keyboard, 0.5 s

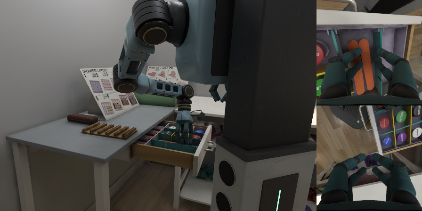R 303 165 938, 0 100 0, -78 1 63, 13, tips 18 -15 131, 19 15 131, -19 15 131, -19 -15 131. L 123 338 821, 0 91 -41, -42 -37 -83, 30, tips 19 23 131, 19 -23 131, -19 -23 131, -19 23 131. Base. Camera 384, 0 21 98, 100 -2 0

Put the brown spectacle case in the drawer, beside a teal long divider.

L> a2 r3 s1
